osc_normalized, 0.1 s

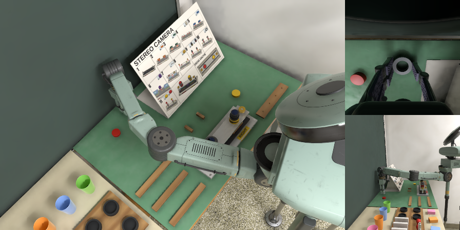R 874 -135 845, 0 0 -100, -28 -96 0, 46. Base. Camera 244 468 2007, 30 -45 -84, -91 -40 -11

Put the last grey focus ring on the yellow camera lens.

[-0.045, 0.021, 0.069, 0.000, 0.000, 0.000, 0.39, 0.000, 0.000, 0.000]
